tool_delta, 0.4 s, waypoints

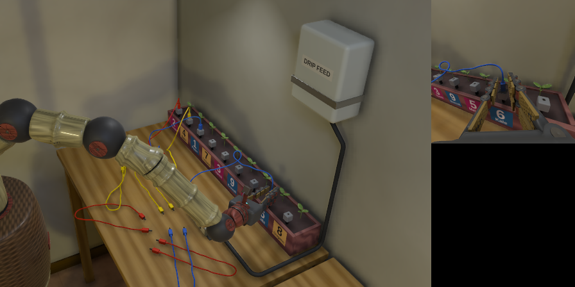R 211 989 1192, 60 16 79, 80 0 -60, 23. Base. Camera 1141, 2 56 83, 100 -3 0

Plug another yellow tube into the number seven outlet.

R505500452500500499500 B500500500
